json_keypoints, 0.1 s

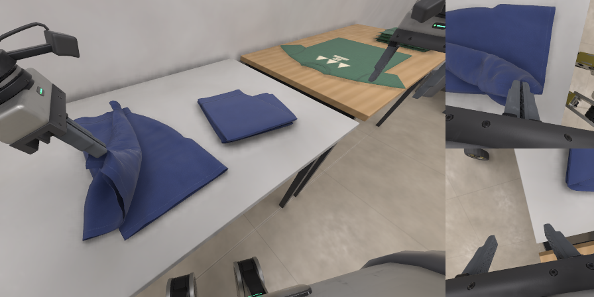R 381 -466 1013, 0 0 -100, 93 37 0, 79. L 353 162 973, 10 -26 -96, -93 -36 0, 3. Base. Head -12 48. Camera 117 -16 1188, 65 -14 -74, -21 -98 0
{"right": {"points": [380.9, -465.8, 1133.3, 335.5, -484.1, 1013.1, 427.2, -447.9, 1013.4]}, "left": {"points": [340.8, 192.4, 1088.7, 342.2, 157.5, 973.4, 363.8, 165.8, 973.4]}, "base": [0.0, 0.0, 0.000], "head": [-0.208, 0.839]}

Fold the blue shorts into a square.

{"right": {"points": [381.3, -464.8, 1132.3, 335.7, -483.1, 1012.2, 427.4, -447.0, 1012.3]}, "left": {"points": [339.8, 193.5, 1088.7, 342.1, 158.8, 973.4, 362.4, 166.8, 973.4]}}
